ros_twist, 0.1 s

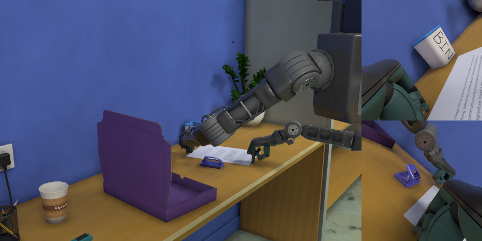R 466 61 761, 22 26 -94, 61 72 34, 0, tips 21 44 81, 17 46 124, 6 43 74, -10 40 66. L 725 246 761, 43 -12 -89, -86 26 -45, 0, tips 21 -44 80, 17 -49 125, 6 -43 74, -10 -40 66. Base. Camera -901 1185 1374, 85 -47 -24, -49 -87 -1

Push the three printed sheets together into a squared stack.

right_twist: {linear: {x: 0.010, y: 0.007, z: 0.002}, angular: {x: 0.00, y: 0.00, z: 0.00}}
right_gripper: {position: 0.000}
right_thumb: {thumb_x: 0.000, thumb_y: 0.000, thumb_z: 0.000}
right_index: {index_x: 0.000, index_y: 0.000, index_z: 0.000}
right_middle: {middle_x: 0.000, middle_y: 0.000, middle_z: 0.000}
right_ring: {ring_x: 0.000, ring_y: 0.000, ring_z: 0.000}
left_twist: {linear: {x: -0.008, y: -0.007, z: -0.001}, angular: {x: 0.00, y: 0.00, z: 0.00}}
left_gripper: {position: 0.000}
left_thumb: {thumb_x: 0.000, thumb_y: 0.000, thumb_z: 0.000}
left_index: {index_x: 0.000, index_y: 0.000, index_z: 0.000}
left_middle: {middle_x: 0.000, middle_y: 0.000, middle_z: 0.000}
left_ring: {ring_x: 0.000, ring_y: 0.000, ring_z: 0.000}
cmd_vel: {linear: {x: 0.000, y: 0.000}, angular: {z: 0.00}}
